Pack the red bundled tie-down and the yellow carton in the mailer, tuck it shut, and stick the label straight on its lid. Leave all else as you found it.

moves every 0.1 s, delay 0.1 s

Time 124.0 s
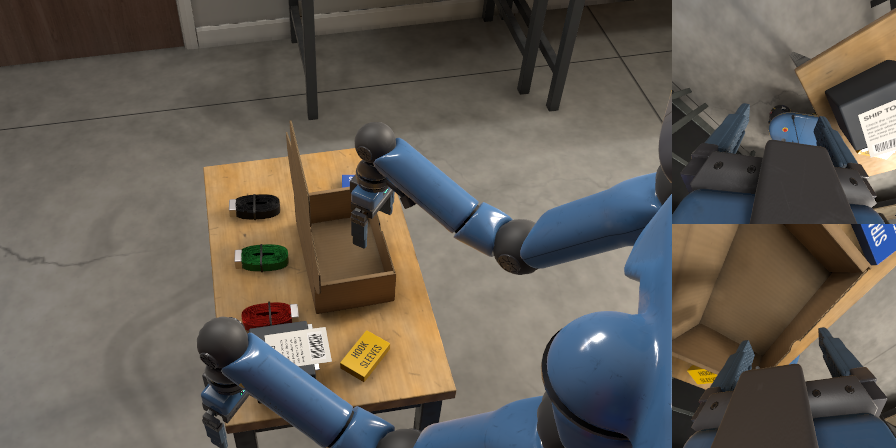C548 R511813525500600500552500585094e575777482 L452813418500600500552500585094e519780383

hold
R501499502501500502500 L496499498501509502500
R501497504503500505500 L489497494502524504500
R502494506505500508500 L484495491502535506500
R502492508506500510500 L481494490502540507500
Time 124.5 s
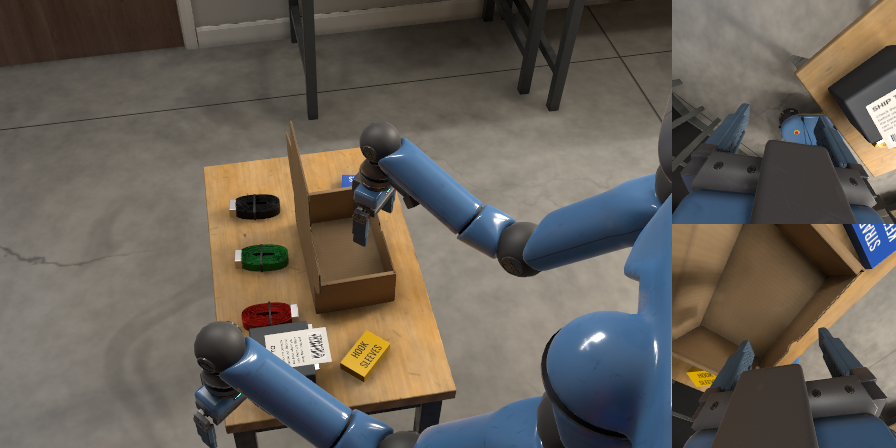C548 R512812527495600503552500585094e576778482 L449812417496600502571501570094e519780382

R502492509507500511500 L481495489502542508500
R503492510507500511500 L481495490502542508500
R503491511507500511500 L481495490502542508500
R502491510507500512500 L481494490502543509500
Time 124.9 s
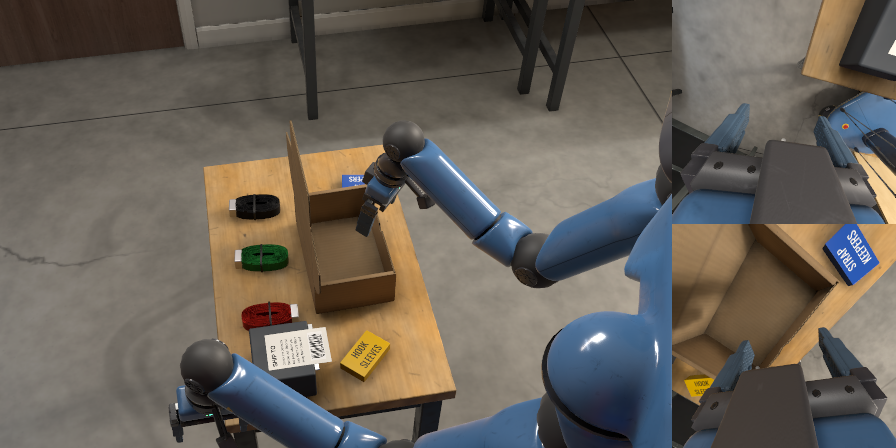C548 R513808531479597513552500585094e583782479 L440810412488599511598510515094e517780378

R502493509507500511500 L482495490501543510500
R502494507506500508500 L482495490501542510500
R501496504503500505500 L482494490502542510500
R500498502501500502500 L482494491502542510500
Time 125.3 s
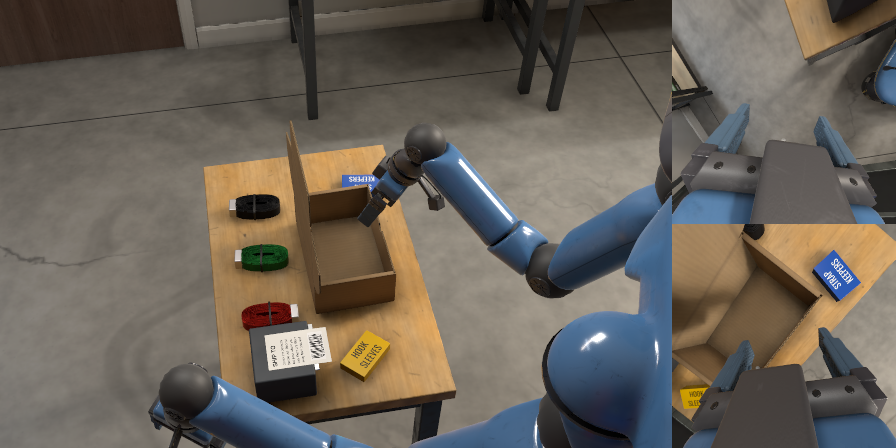C548 R513805534465591521552500586094e589786476 L432808408485596522585524453094e514779374

L483495491501540510500
L485495492501537510500
L490496494501526507500
L496498497501511503500
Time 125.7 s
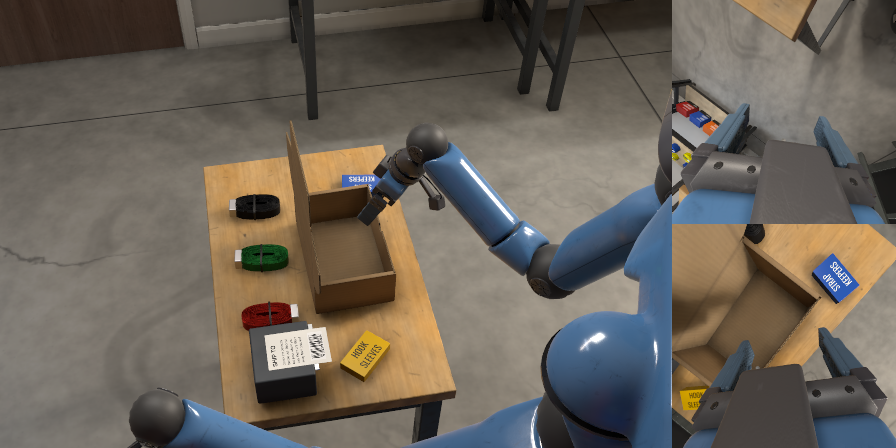C548 R513805535464591522552500586094e590787476 L425806404487594532542535416094e508775370

hold
hold
hold
hold
B500499498
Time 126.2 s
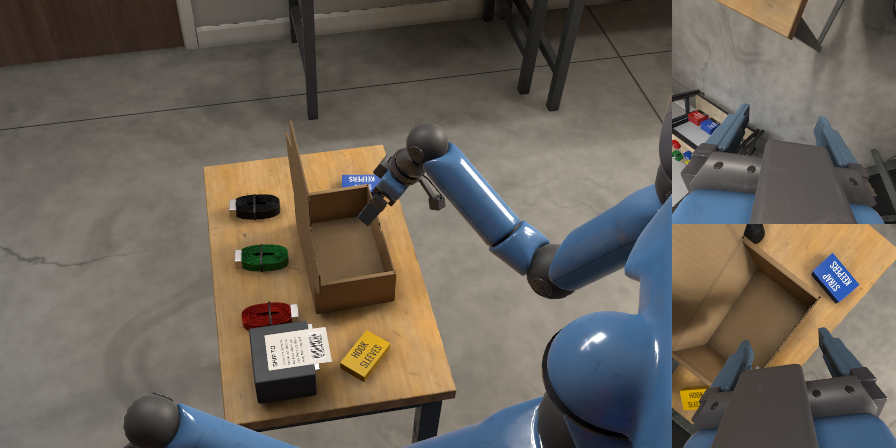C548 R513805535464591522552500586094e590787476 L425805403487593533537536414094e507774369

B501494489
B504486473
B506477456
L502498505 B506471444
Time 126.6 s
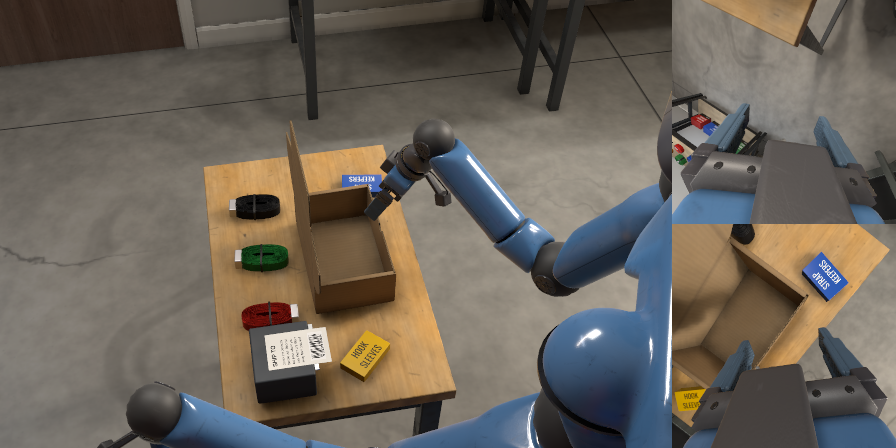C548 R519804540465591524555499583094e594787480 L426806412489593535534536413094e507774376

B506467438
B507468439
B506472446
B504480459
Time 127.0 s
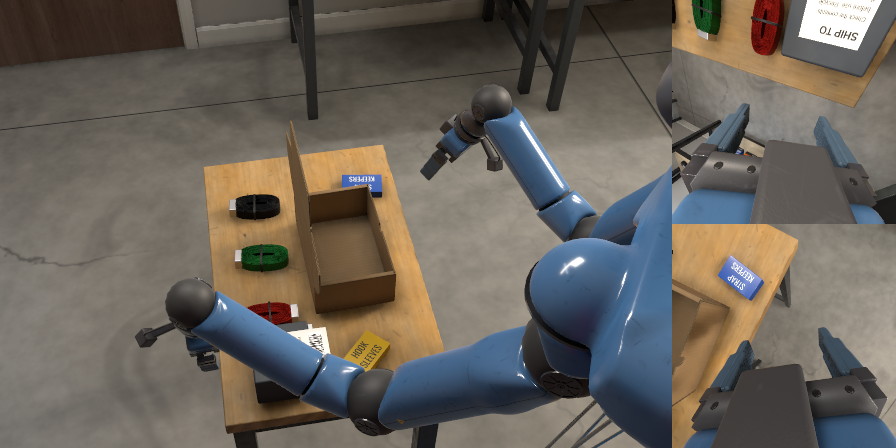C548 R553806569470591529569500572094e615787494 L438805460495594535518535408094e510774408

B502489476
hold
hold
hold
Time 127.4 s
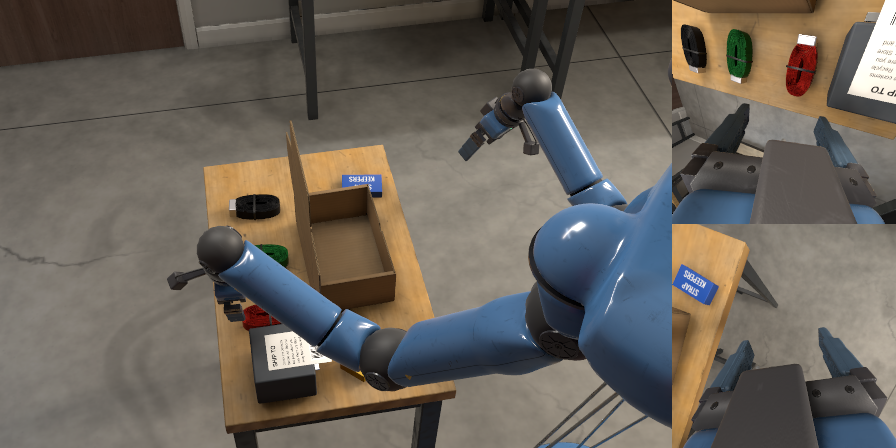C548 R570805579472591531575501566094e625787499 L446805480498594535510535407094e514774422

hold
hold
hold
hold
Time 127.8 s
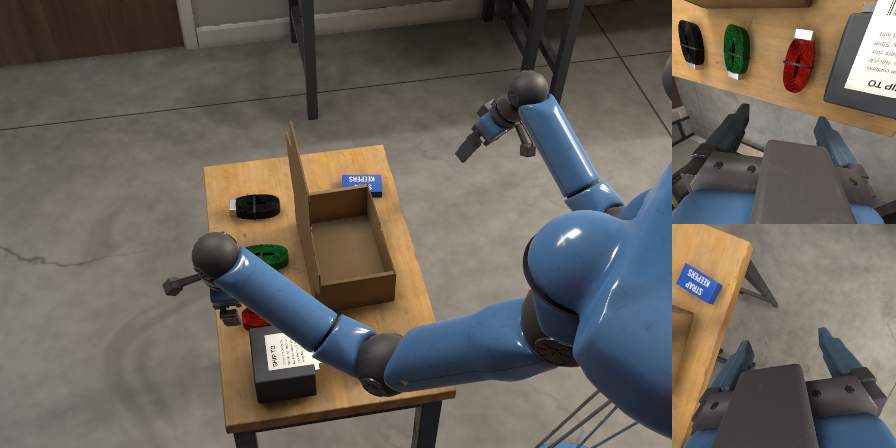C548 R569805577472591531575500566094e625787499 L445805478498593536510536407094e514774421

hold
hold
L504505507497499497480
L508509516495498495500
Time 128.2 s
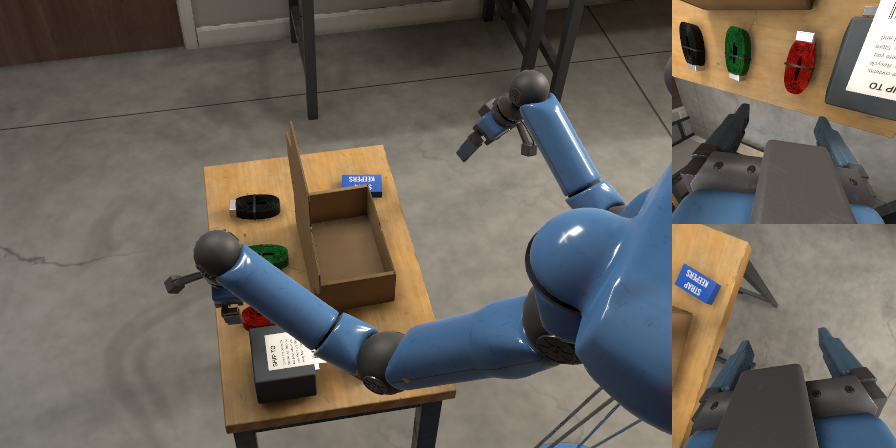C548 R569805578472591531575500566094e625787499 L445805479498593536510536407094e514774422

L510512518493498494500
L511513514491499492500
L514511507487501489500
L516508501484502486500
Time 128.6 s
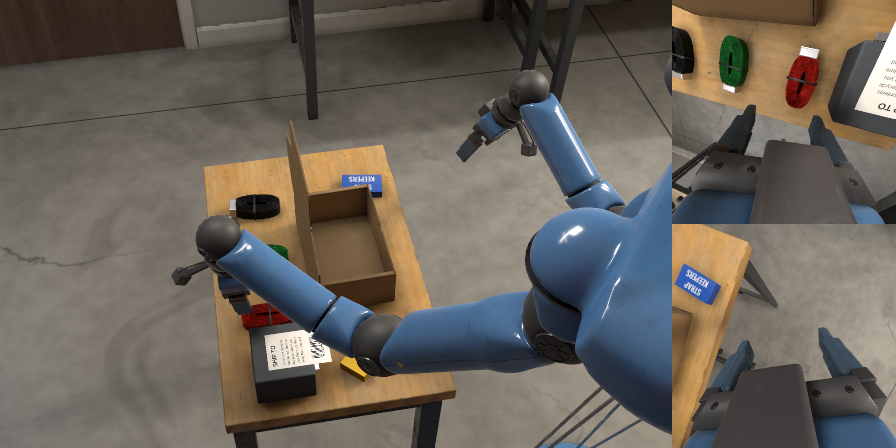C548 R569805578472591531575500566094e625787499 L449811485507596526515524404074e512769428

L515508497486502488500
L513510497489502492500
L508507497494501496500
hold
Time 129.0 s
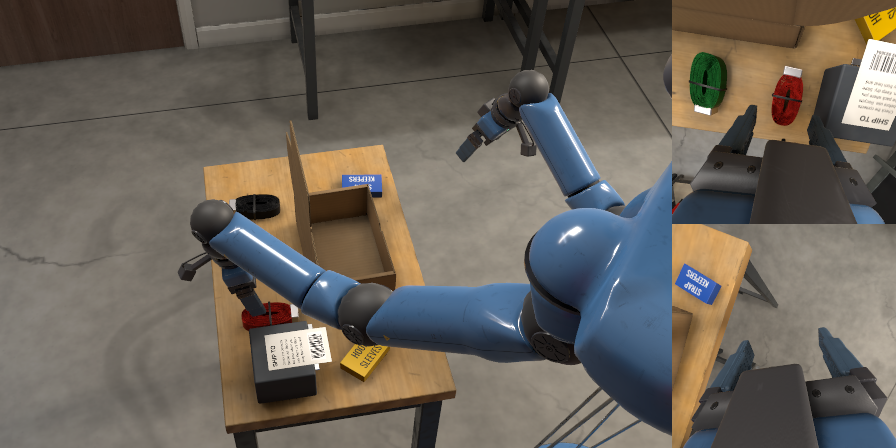C548 R569805578472591531575500566094e625787499 L456815485524597505515501401074e507760436

hold
hold
L501514500
L503528501
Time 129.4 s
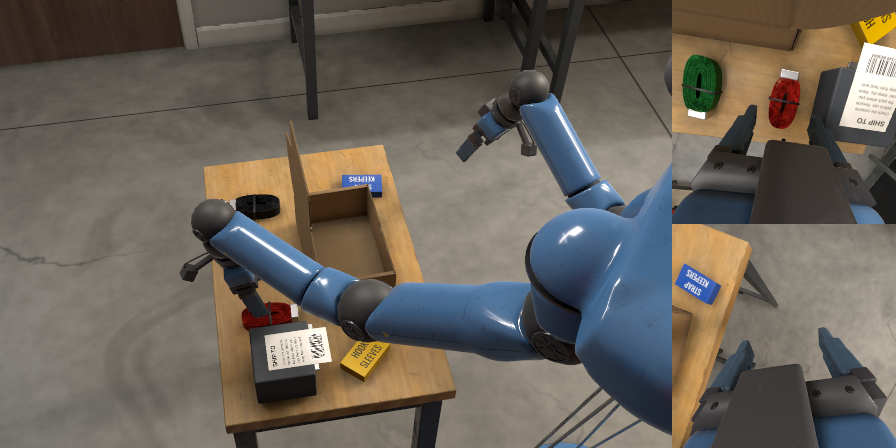C548 R569805578472591531575500566094e625787499 L456815485525597504514500401074e507760436

L505535501
L505534500
L504526500
L502517500
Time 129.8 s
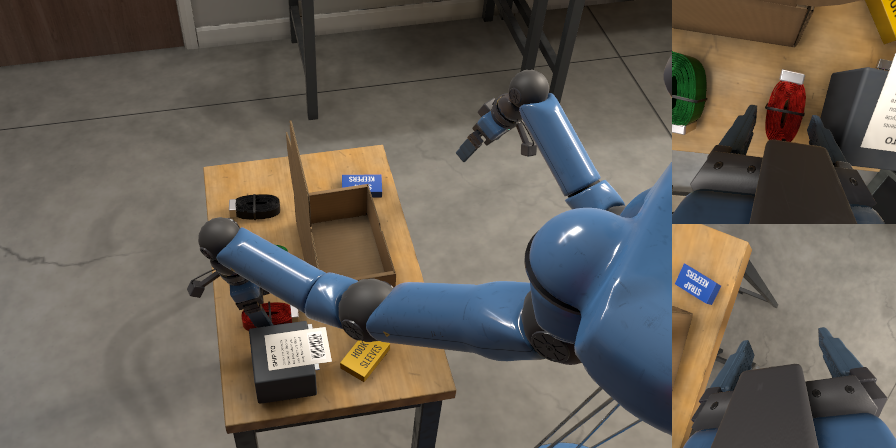C548 R569805578472591531575500566094e625787499 L458829485526597504514500401074e507760437

L501508500
hold
hold
hold
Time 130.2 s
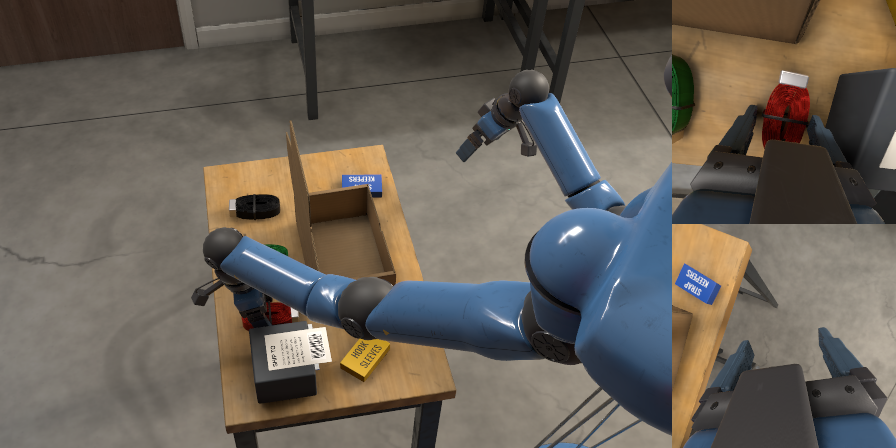C548 R569805578472591531575500566094e625787499 L459834485525597504514500401074e507759437

hold
L500500499500500500460
L500500499500500500460
L500499500500500500460
hold
L500499500500500500460
L500500500500500500460
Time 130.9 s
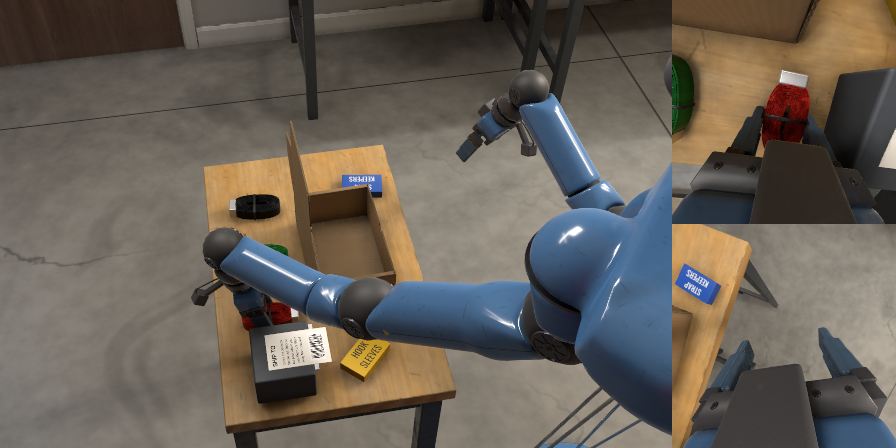C548 R569805578472591531575500566094e625787499 L459834485525597504514500401052e507759437

L500500500500500500490
L500500500500500500490
L499491500500499500490
L496475500500498501500
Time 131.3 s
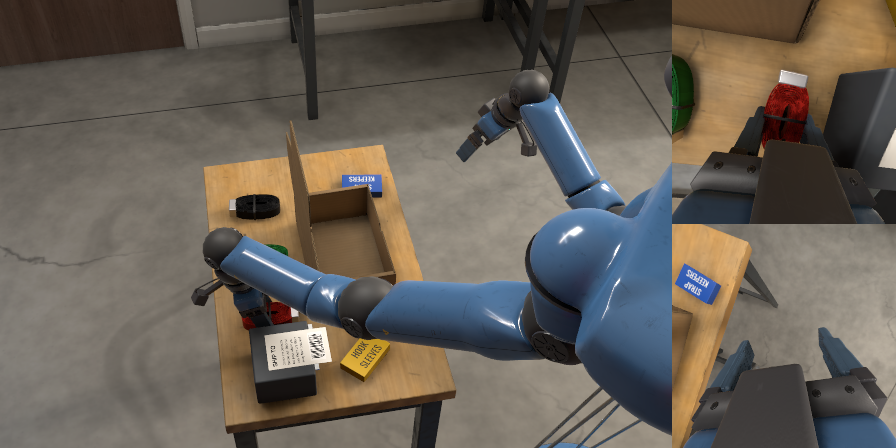C548 R569805578472591531575500566094e625787499 L459834485525597504515500401051e507759437

L490462498501491504500
L484456496502479509500
L484455493503471512500
L488457490504468512500
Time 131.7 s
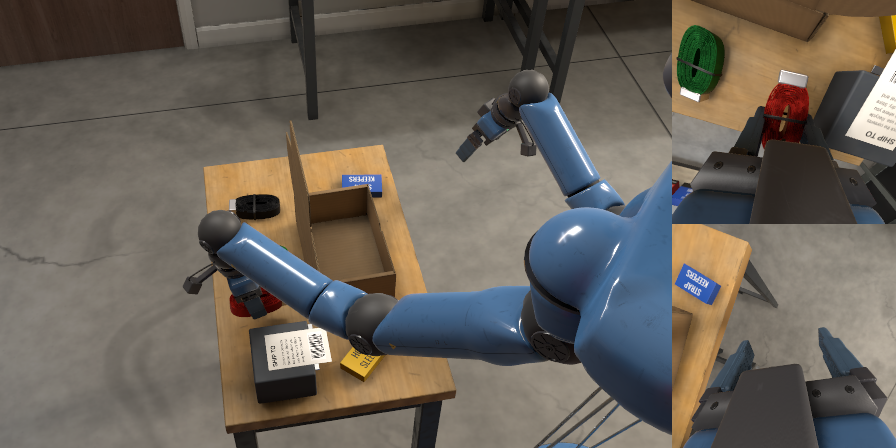C548 R569805578472591531575500566094e625787499 L453817484514599510536504407051e510765433

L493460489506467511500
L499461488508466511500
L506461486509466511500
L512461486511467510500
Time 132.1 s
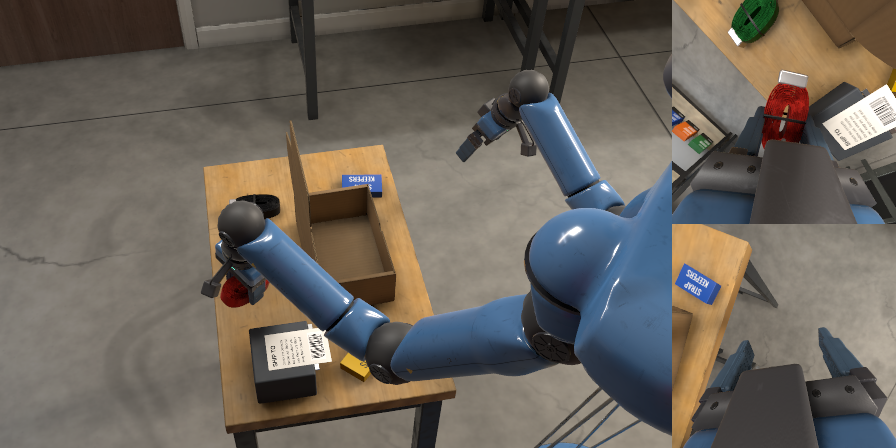C548 R569805578472591531575500566094e625787499 L451800479488597521575523438051e517775427

L518462486513467508500
L524463486516467508500
L531465488517468507500
L538468490519469506500
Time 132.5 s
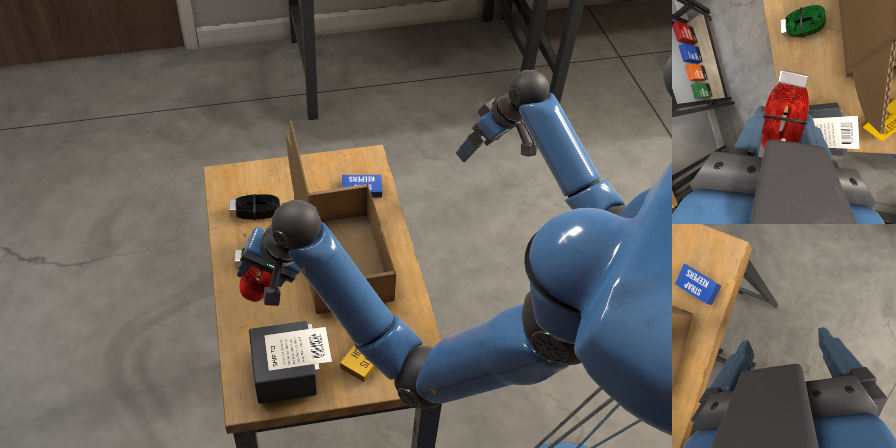C548 R569805578472591531575500566094e625787499 L461783472463588528590542488051e529784421

L545471494521469504500
L552476500523469503500
L554485510523471500500
L553497522522473497500
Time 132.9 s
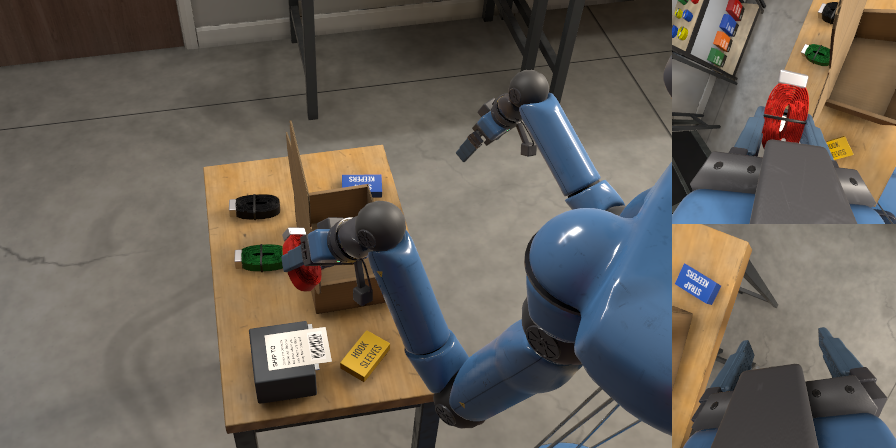C548 R569805578472591531575500566094e625787499 L481772471443575532580542544051e545791416

L547510533519475494500
L538521541515477490500
L526530546511478486500
L516535548509476483500
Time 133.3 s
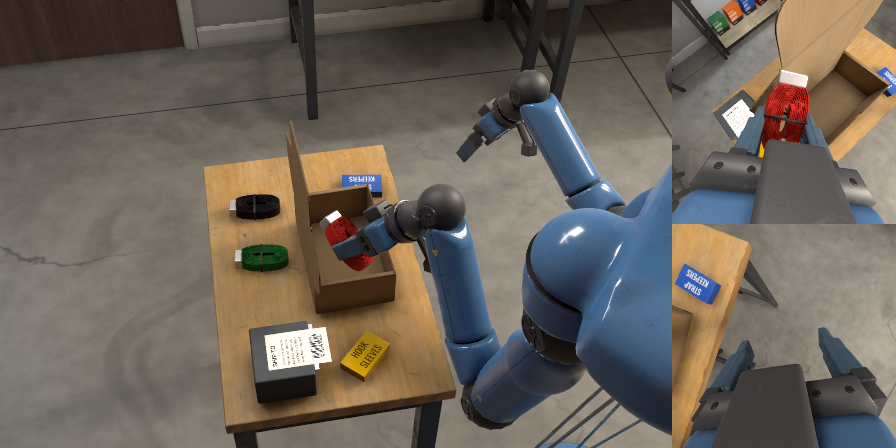C548 R569805578472591531575500566094e625787499 L500778486439574529559518579051e556793416

L507537546507473481500
L500535541504471480500
L495531534502471480500
L492528526501471481500
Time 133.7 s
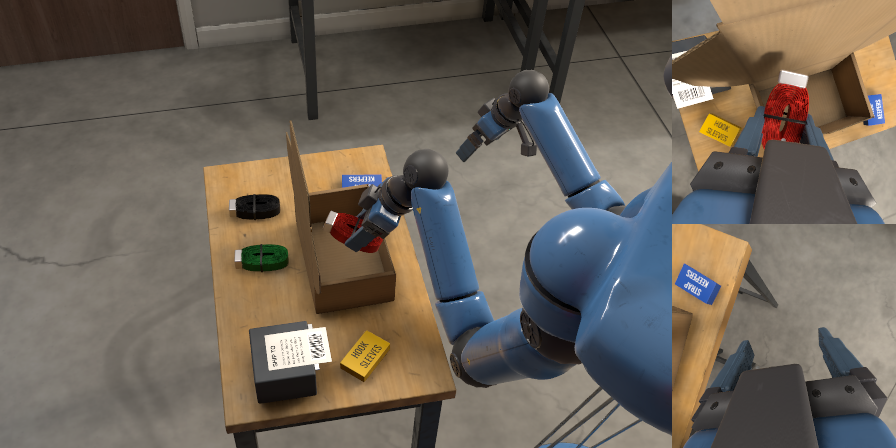C548 R569805578472591531575500566094e625787499 L502794505453587512523499597051e553787432

L490527519499472484500
L489527512498476487500
L491522506499483491500
L496511502500492495500
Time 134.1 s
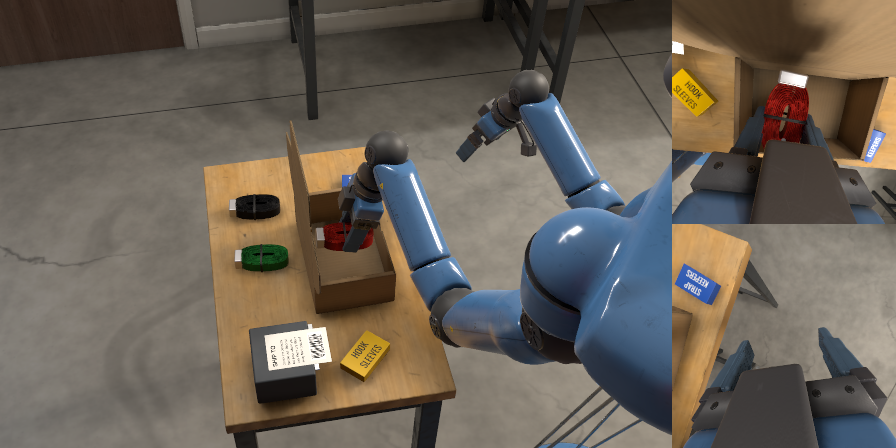C548 R569805578472591531575500566094e625787499 L498806512472596496484500599051e545777445

hold
hold
hold
hold
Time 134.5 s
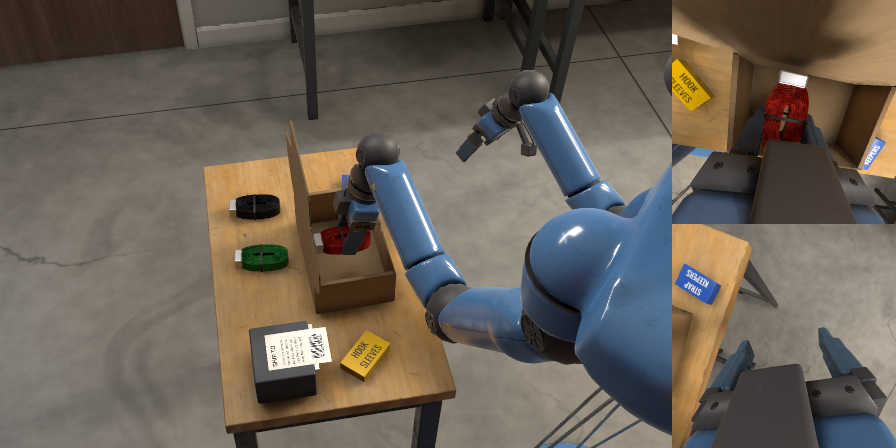C548 R569805578472591531575500566094e625787499 L497808513475597495480500598051e543776446

L500518500
L501537500
L501545500
L501544500
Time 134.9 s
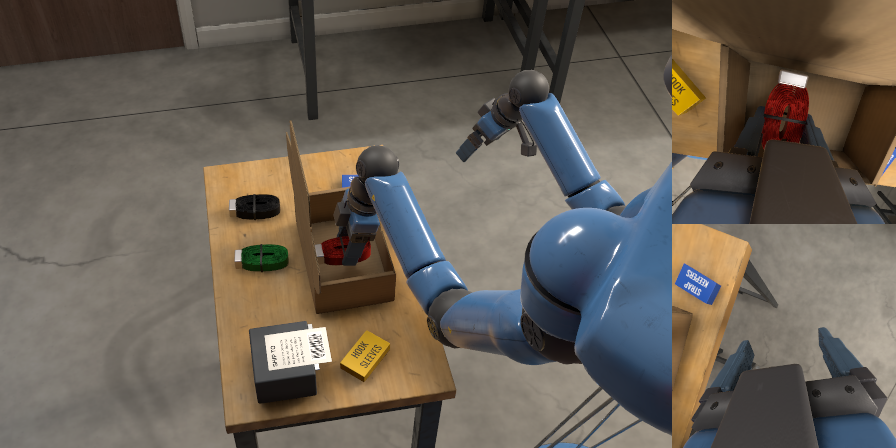C548 R569805578472591531575500566094e625787499 L498819513475597494480501598051e544777445

L501536499
L501525500
L501512500
hold
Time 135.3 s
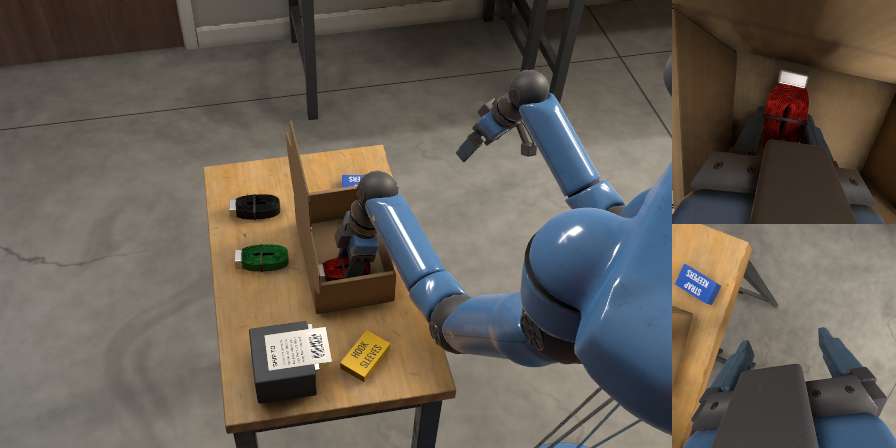C548 R569805578472591531575500566094e625787499 L498833513475597494480500598051e545779443

L501499500500501500500
L500499500
hold
L500499500500500500514
hold
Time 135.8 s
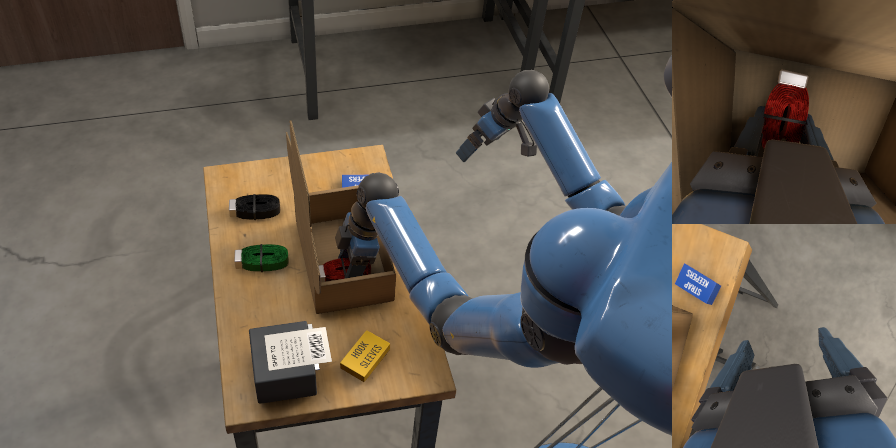C548 R569805578472591531575500566094e625787499 L498833513475597495481500598051e545779443

hold
hold
L500497500
L500483500
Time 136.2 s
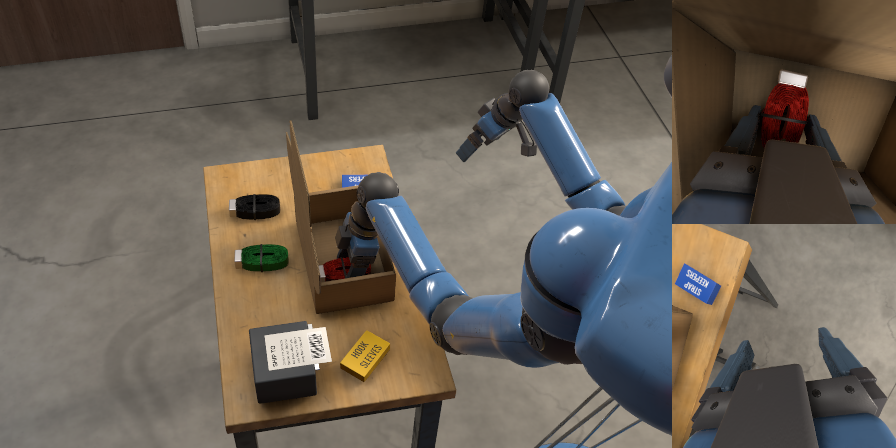C548 R569805578472591531575500566094e625787499 L498833513475597495481500598065e545779443

L500467500501500500500
L501456499504503501500
L502452497508506501500
L505457490512510502500
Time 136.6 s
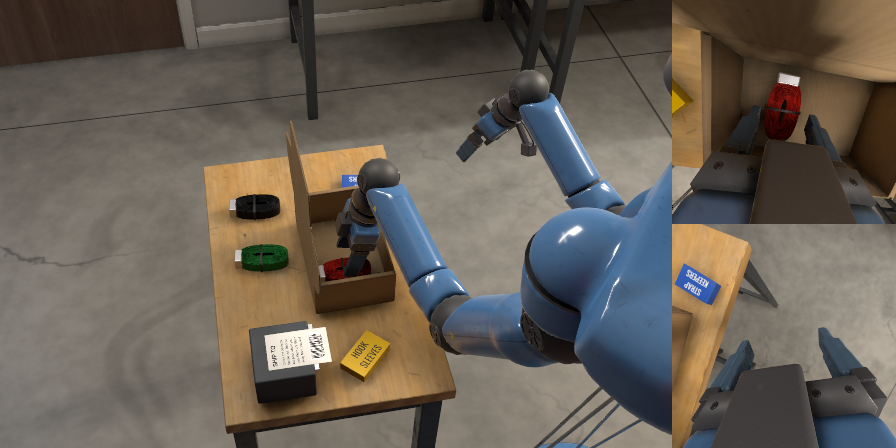C548 R569805578472591531575500566094e625787499 L498820513474597498483497598065e545779442

L507466482516512503500
L508481476516511503500
L507493476514509502500
L505499485509506501500
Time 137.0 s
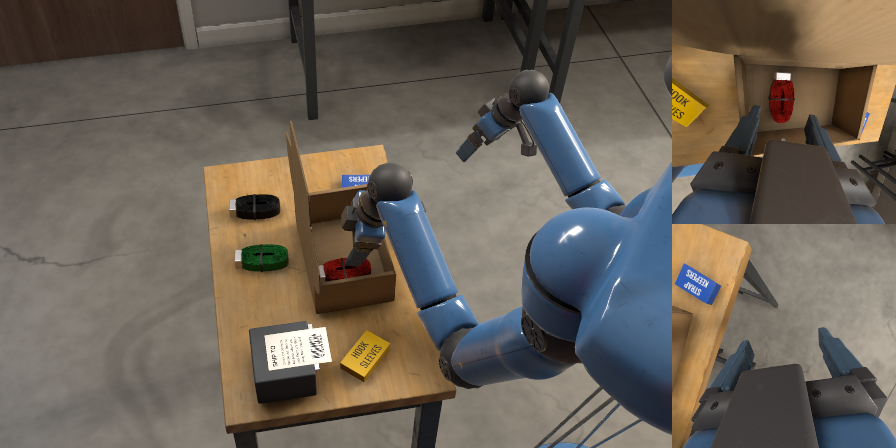C548 R569805578472591531575500566094e625787499 L501806506472593523499475597065e549787429

L502500495
hold
hold
hold
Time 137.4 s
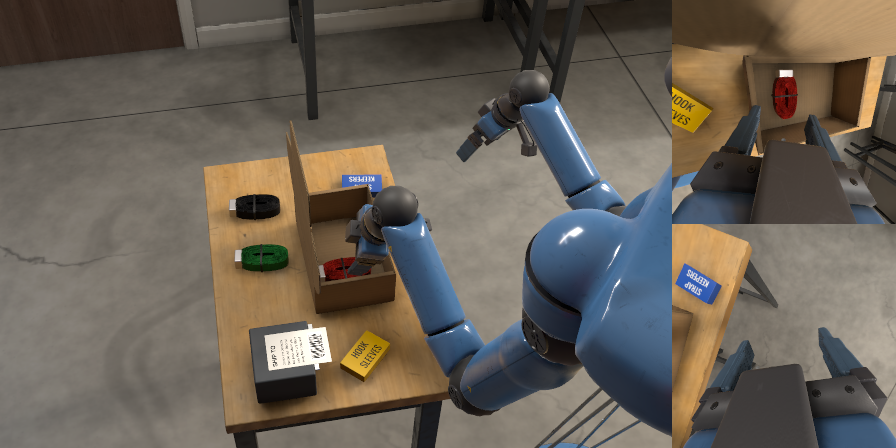C548 R569805578472591531575500566094e625787499 L502805502472590532504468594065e551790421

hold
R500497499 L500497499
R500491500e500492500 L500491500e500492500
R500483500e500483500 L500484500e500483500
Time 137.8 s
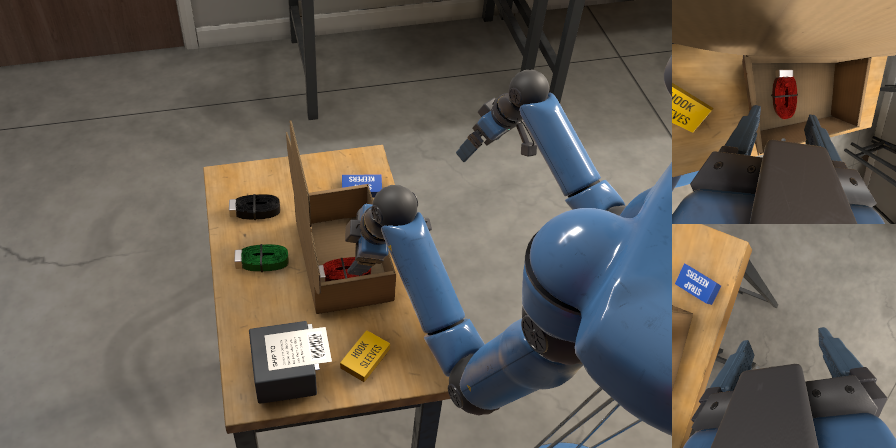C548 R569805578472591531575500566094e625786499 L502805502472591532504468595065e551790422

R500477500e500478501 L500477500e500478501
R501474499e499478502 L500474499e499478502
R501475499e499479501 L500476499e499479502
R500480500e500480500 L500480500e500480500
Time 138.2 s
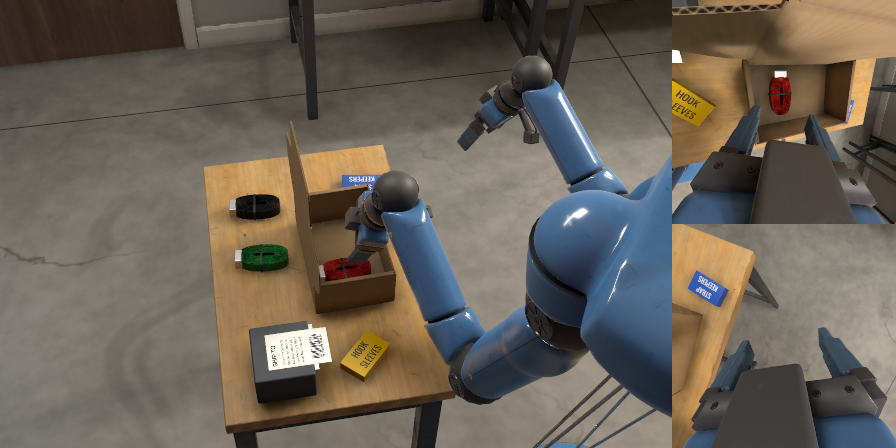C548 R569795578472591531575500566094e624778499 L502795503472591532504468595065e551782422

R500481501e500480500 L500481500e501480500
R500484500e501481499 L500484500e501481499
R500490500e501485498 L501491500e502485497
hold
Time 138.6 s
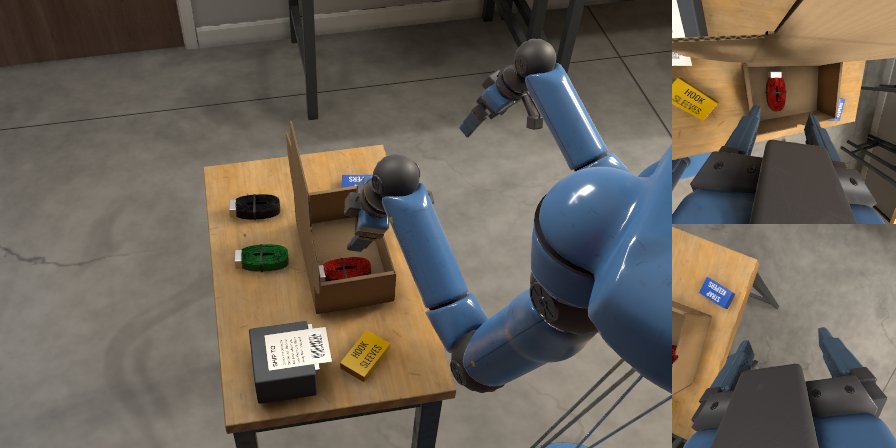C548 R569787578472591531575500566094e625769499 L502787503472591532504468595065e551773422

hold
hold
hold
hold
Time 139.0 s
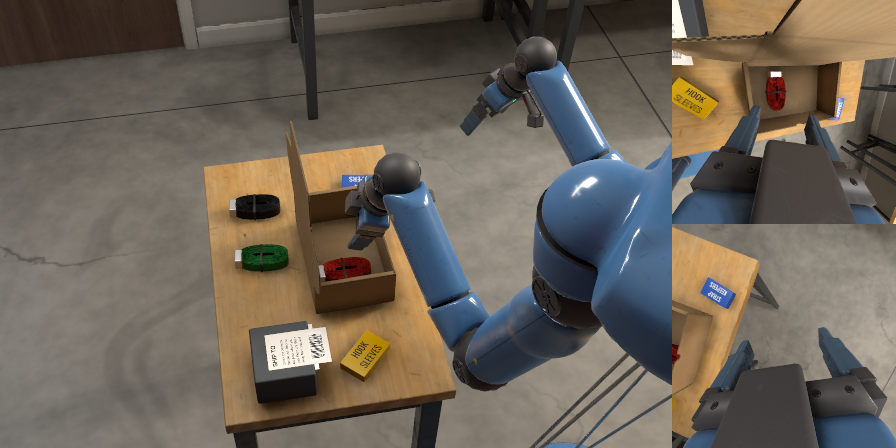C548 R569786578472591531575500566094e625767499 L502787502472591532504468595065e551771422

B501498502
B502493507
L500499500 B504485514
B506478521
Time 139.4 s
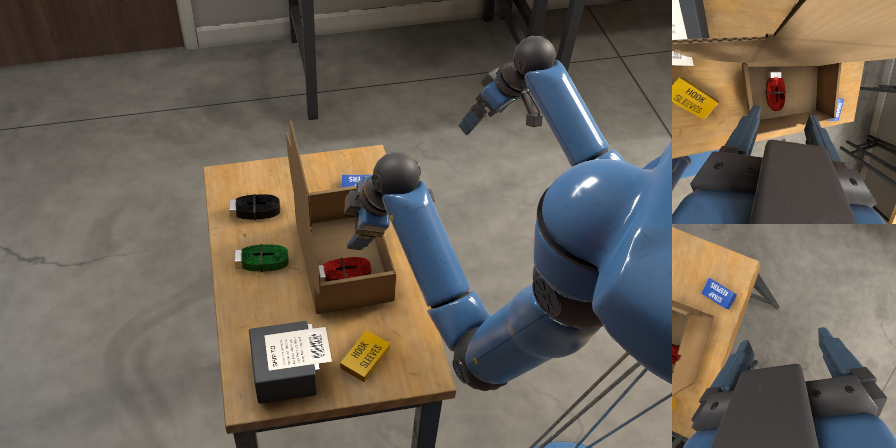C548 R568786578472591531574500567094e625767500 L502786502472591532503468595065e552771422

B508471528
B509464534
R501501501 B511458540
B514453545
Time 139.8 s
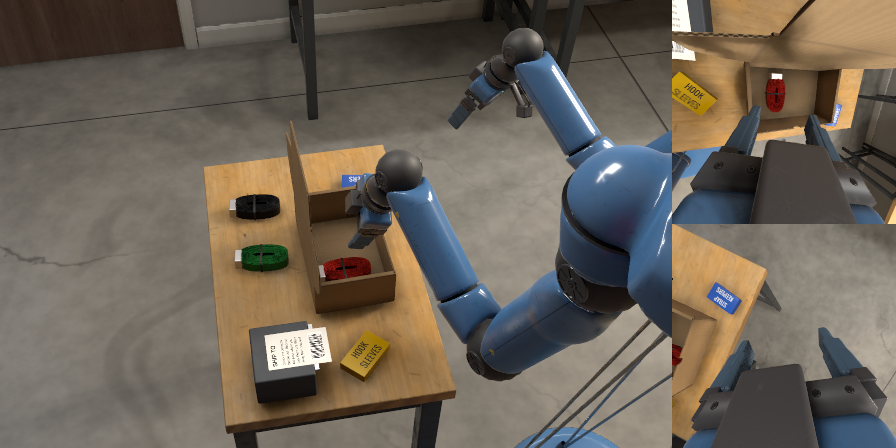C548 R562786584469591529569500573094e625767511 L502786503470591530496468595065e558771427

B516449550
B517445555
B518441559
B520437562
